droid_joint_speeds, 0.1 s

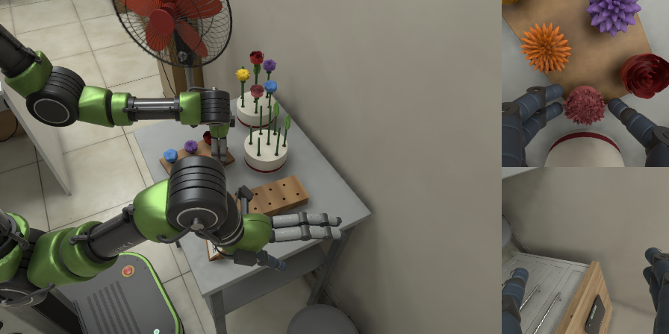R joints 29 -12 139 0 -106 0, 446 -422 1067, 76 -42 -49, 43 -24 87, 126, tips 0 -75 146, 12 74 147, -12 74 147. L joints -30 17 72 -40 -85 -94, 546 38 823, 0 0 -100, 58 82 0, 50, tips 0 34 146, 12 -33 147, -12 -33 147. Torso joints 698. Base. Camera 213 -594 1606, 36 52 -77, 83 -55 2

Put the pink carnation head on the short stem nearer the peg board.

[0.00, 0.00, 0.00, 0.00, 0.00, 0.00, 0.00, 0.000, 0.000, 0.000, 0.000, 0.000, 0.000, 0.000, 0.000, 0.000, 0.00, 0.00, 0.00, 0.00, 0.00, 0.00, 0.65, 0.000, -0.041, 0.001, 0.000, 0.051, 0.001, 0.000, 0.051, 0.001, 0.000, 0.000, 0.000, 0.00]
